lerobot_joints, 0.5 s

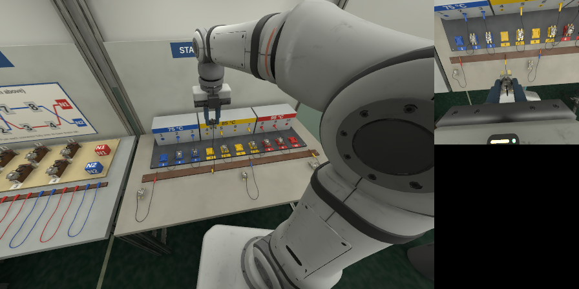R joints -31 0 100 0 80 15, 413 211 326, 0 0 -100, 27 -96 0, 25. Torso joints 405. Base. Head 5 46. Camera 3 157 637, 69 6 -72, 9 -100 0
{"j1.pos": -30.8, "j2.pos": 0.3, "j3.pos": 99.5, "j4.pos": 0.0, "j5.pos": 80.1, "j6.pos": 15.3, "grip.pos": 22, "t1.pos": 405.1, "forward.pos": 0.0, "left.pos": 0.0, "turn_left.pos": 0.0, "pan.pos": 5.1, "tilt.pos": 46.3}

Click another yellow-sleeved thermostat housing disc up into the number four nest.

{"j1.pos": -28.9, "j2.pos": 12.7, "j3.pos": 105.1, "j4.pos": 0.1, "j5.pos": 62.2, "j6.pos": 13.3, "grip.pos": 12, "t1.pos": 405.1, "forward.pos": -0.1, "left.pos": 0.0, "turn_left.pos": 0.0, "pan.pos": 5.1, "tilt.pos": 46.3}
